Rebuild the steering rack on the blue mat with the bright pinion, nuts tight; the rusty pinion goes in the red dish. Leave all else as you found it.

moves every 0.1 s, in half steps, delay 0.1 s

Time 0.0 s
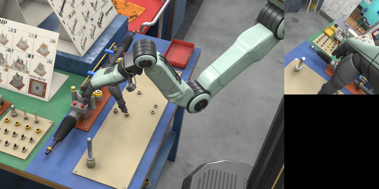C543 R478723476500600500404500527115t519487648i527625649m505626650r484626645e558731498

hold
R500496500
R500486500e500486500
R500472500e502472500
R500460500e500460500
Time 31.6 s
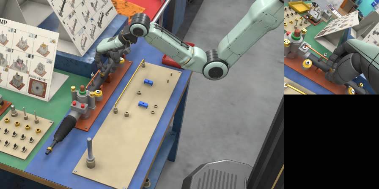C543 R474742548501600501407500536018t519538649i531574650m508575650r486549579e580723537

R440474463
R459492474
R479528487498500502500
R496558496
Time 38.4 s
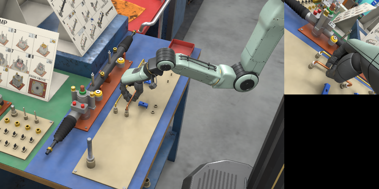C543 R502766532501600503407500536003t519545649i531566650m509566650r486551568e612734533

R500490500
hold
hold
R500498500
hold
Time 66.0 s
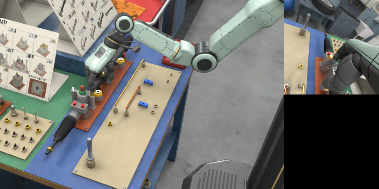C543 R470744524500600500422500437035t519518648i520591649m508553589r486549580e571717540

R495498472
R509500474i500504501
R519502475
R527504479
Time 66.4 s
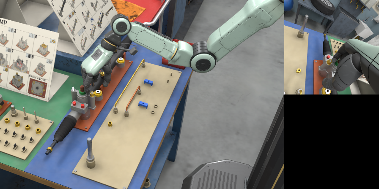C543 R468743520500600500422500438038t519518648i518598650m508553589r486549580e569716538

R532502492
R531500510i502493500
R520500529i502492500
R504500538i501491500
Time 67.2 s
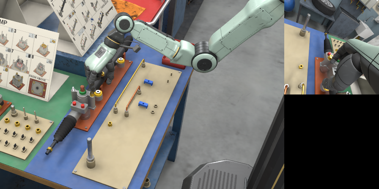C543 R470743524500600500422500437035t519518648i520591650m508553589r486549580e571717540

R495500472i499504499
R509500474i500506500
R519502475i500506500
R525504477i501501500
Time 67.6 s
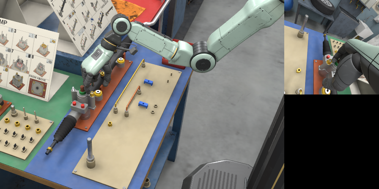C543 R468743520500600500422500438038t519518648i518598650m508553589r486549580e569716538

R532504490i502496500
R533500510i502494500
R520500529i501493500
R502500538i500494500
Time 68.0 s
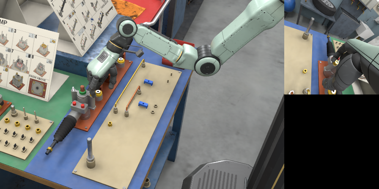C543 R474744518500600500422500437038t519518648i520598650m508553589r486549580e573719537

R482500533i499496500
R465498522i498498500
R466498498i499501500
R477498477i499503500
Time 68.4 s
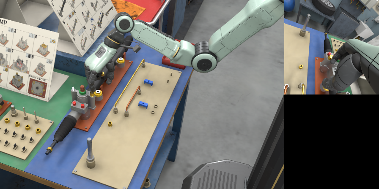C543 R470743524500600500422500437035t519518648i520591650m508553589r486549580e571717540

R495498472i499503500
R509500474
R519502475i501504500
R527502481
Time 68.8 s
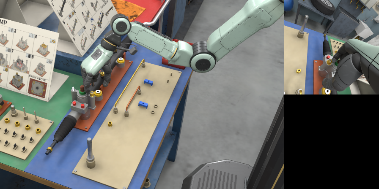C543 R468743519500600500422500438038t519518648i518598650m508553589r486549580e569716538

R532502494i502496500
R531500510i502493500
R519500527i501492500
R506502538i500491500
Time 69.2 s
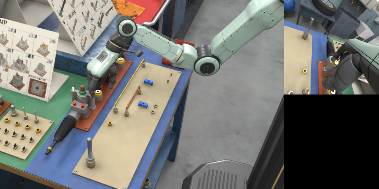C543 R474743518500600500422500437039t519518648i520599650m508553589r486549580e573719537

R484500533i499493500
R465498524
R466498498i499501500
R479498477i499503500
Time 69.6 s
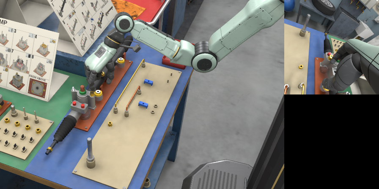C543 R470743524500600500422500437035t519518648i520590650m508553589r486549580e571717540

R497498472i499504500
R509500474
R519502475i500505500
R527504479i501500500
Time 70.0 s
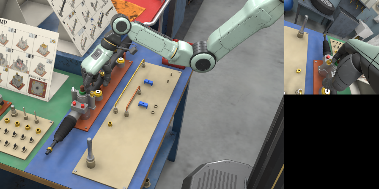C543 R468743520500600500422500438038t519518648i518598650m508553589r486549580e569716538

R532502492i502496500
R531500510i502494500
R522500529i502492500
R506502540i501491500
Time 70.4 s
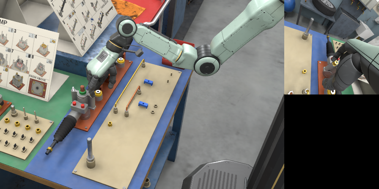C543 R474743518500600500422500437039t519518648i520600650m508553589r486549580e573719537

R484500533i499492500
R465498522i498497500
R468498498i498500500
R477498479i499502500
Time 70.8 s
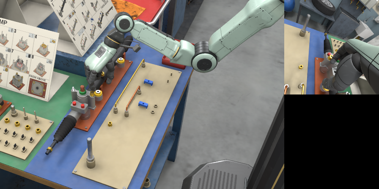C543 R470743524500600500422500437034t519518648i520590650m508553589r486549580e571717540

R491498480i499504500
hold
Ri500506500
Ri501505500
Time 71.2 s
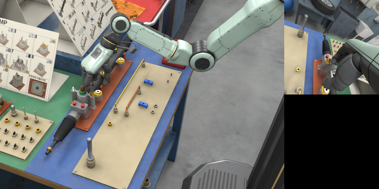C543 R467743522500600500422500438035t519518648i519592650m508553589r486549580e568715539

hold
R505500488
R511500479
R519502479
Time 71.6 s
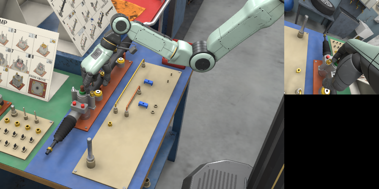C543 R468743520500600500422500437038t519518648i519598650m508553589r486549580e568716539

R525504485i502498501
R530502496i502495501
R529500511
R519500527i500493500
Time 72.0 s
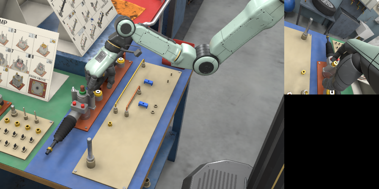C543 R472743517500600500422500437039t519518648i521599651m508553589r486549580e572718537

R504502538
R482500533i499495499
R465498518i498499499
R468498496
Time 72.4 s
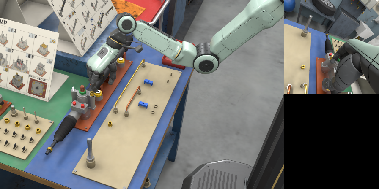C543 R472743524500600500422500437035t519518648i521591650m508553589r486549580e572718540

R479498479i498503500
R495498472i499503500
R509500472i500506500
R519502475i500505500
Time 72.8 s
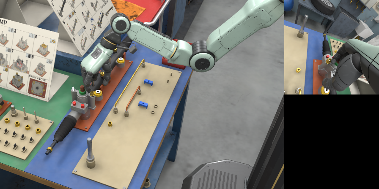C543 R467743521500600500422500438036t519518648i519593650m508553589r486549580e568715539

R527502481
R532502492i502496501
R530502508i502493501
R520502529i502492500
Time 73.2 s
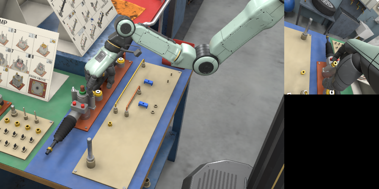C543 R472743517500600500422500437040t519518648i519601650m508553589r486549580e572718537

R504500540i500492500
R484498533
R467498520
R468500496i499501500
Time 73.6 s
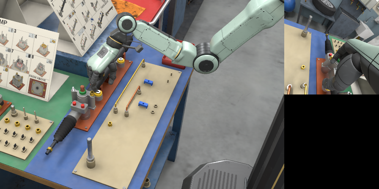C543 R472743523500600500422500437035t519518648i520591650m508553589r486549580e572718540

R477498479i499503500
R495498472i499503500
R509500474i500505500
R519502475i501504500
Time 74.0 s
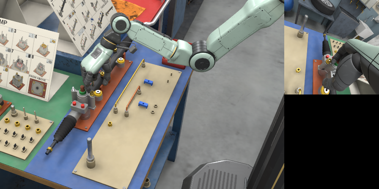C543 R467742521500600500422500438036t519518648i518594650m508553589r486549580e568715539

R527502481
R532502492
R531502510i502494500
R522500529i501492499
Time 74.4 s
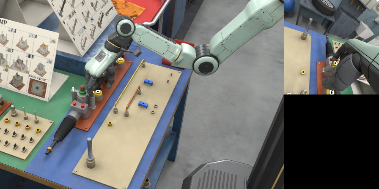C543 R472743517500600500422500437040t519518648i519601650m508553589r486549580e572718537

R506500540i500492499
R482500531i499495499
R467498518i498499500
R468498496i499501501
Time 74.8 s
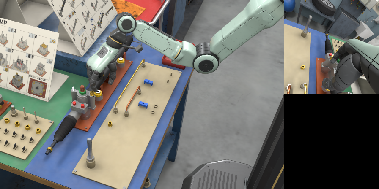C543 R472743523500600500422500437035t519518648i520590649m508553589r486549580e572718540

R477498479i499503501
R495500474i500503501
R509500474i500505500
R519504477i501503500
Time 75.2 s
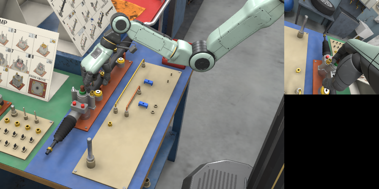C543 R467742521500600500422500437037t519518648i518595650m508553589r486549580e568715539

R525504483
R530504498
R529502513i501495500
R517500527
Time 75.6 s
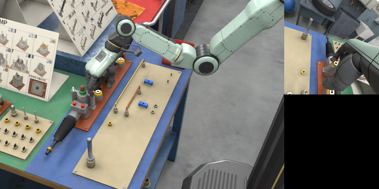C543 R472743517500600500422500437038t519518648i520598650m508553589r486549580e572718537

R502500538i500495500
R482500531
R469498514i499500500
R470498494i499502500
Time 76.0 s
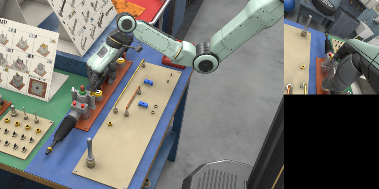C543 R472743524500600500422500437035t519518648i520592650m508553589r486549580e572718540

R479498479i499503500
R495500474
R505500474i500503500
R503506478i501500500
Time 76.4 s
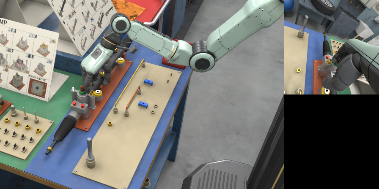C543 R468742520500600500422500437038t519518648i518597650m508553589r486549580e568715539

R493510482
Ri501498500
R496502498
hold
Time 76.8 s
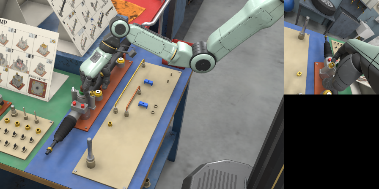C543 R467744517500600500422500437037t519518648i519595650m508553589r486549580e568715537

hold
hold
hold
R492498494500486500500t500503500i500497500
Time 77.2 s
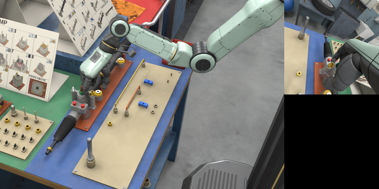C543 R467744517500600500422500437037t519518648i520595650m508553589r486549580e568715537

R483494487500474500500t500506500i500493500
R481494487500472500500t500510500i500490500
R485496489500476500500t500510500i501489500
R492496494500486500500t500499500i500499500
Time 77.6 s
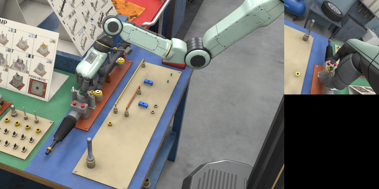C543 R464743515500600500434500425026t520525648i520587650m508553589r486549580e563711538

R498498498t500504499i500495499m500500499r500500499
Rt500499500i500498500m500500501r500500501
Rt500503500i500496500
Rt500503501i500496501r500500501
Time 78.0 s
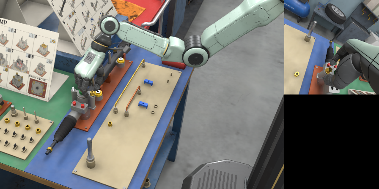C543 R463743514500600500437500422021t520528648i520583650m508553589r486548580e560709538

Rt500507500i501493500
Rt500510500i501491500
Rt500511500i501494500
Rt500510500i500495500
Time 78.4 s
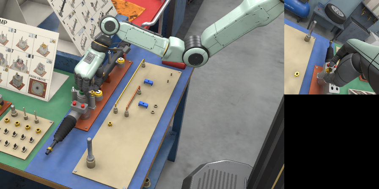C543 R463743514500600500437500422009t520536648i521575650m508553590r486548580e560709538

Rt500503500i501495500
Rt500499500i500499500
Rt501504498i501495498m500500498r500500498
Rt501510497i501491497m500499496r500500496
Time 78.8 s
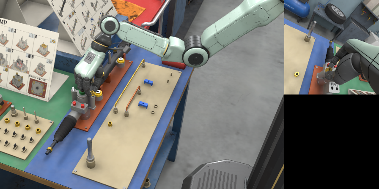C543 R463743514500600500437500422004t519539649i521572650m508553590r486549580e560709538

Rt501512496i501489496
R500496500m500500496r500500496
R500484500t502511497i502489497m500500496r500500497
R500472500500498500500m500500496r500500497
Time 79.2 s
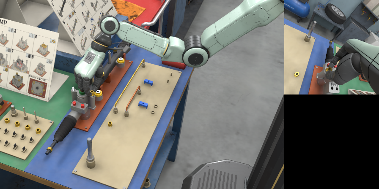C543 R463742514500600500437500422001t519541648i521570650m508552585r486549575e560709538

R502480500m500500496r500500497
hold
Rm500500496r500501497
R500500500
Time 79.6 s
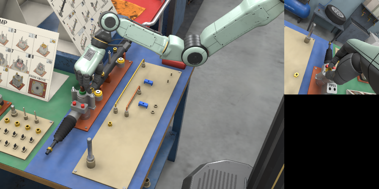C543 R463739514500600500438500422001t519541648i522570650m508552581r486549572e559708538

R500498498m500500496r500501497
R509490487500504500500
R519488475498508500500m500501498r500501498
R526512465498512500500
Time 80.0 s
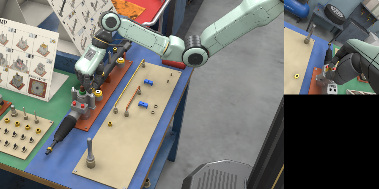C543 R464738512500600500436500423001t519541648i522570650m508553577r486550569e560709537

R528542458498514502500
R530566456500514502500m500501499r500501499
R530576456500514502500
R530582458498514502500
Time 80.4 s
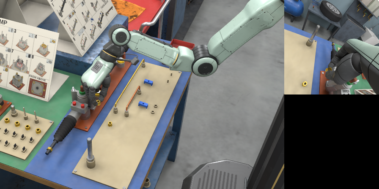C543 R470748503499600499429499430002t520541648i522570650m508554576r486551568e569716533

R528586462498512502500
R521590471498508500500
R515590479498506500500
R507576488
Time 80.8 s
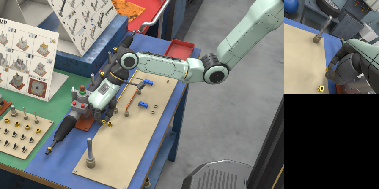C543 R475767496499600498423498436002t520541648i522570650m508554575r486551567e580723530

R504554496500502502500
R500526500
hold
hold
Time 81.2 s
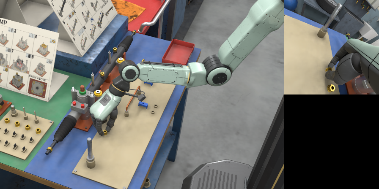C543 R476777494498600498422497437002t520541648i522570650m508554575r486551567e583724529

hold
Rt502508498i501492497
R500502500t500503499i500497499
Rt500499500i500501500
hold
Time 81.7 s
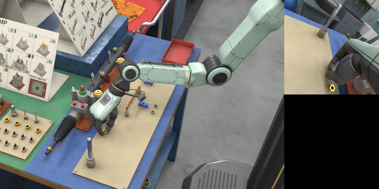C543 R476777494498600498422497437002t520541648i522571650m508554575r486551567e583724529

Rt500499500i500501500
Ri500501500
Rt500497500i499503500
R500496500t500494500i499506500m500498503r500499503
R500476500t500495500m500499505r500499506
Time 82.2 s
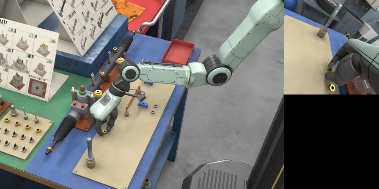C543 R476777494498600498422497437007t519538648i521574650m508554575r486551567e583724529

R500460500m500499510r500499507
R500470500r500499507
Rm500500504r500499506
Rm499500503r500498505
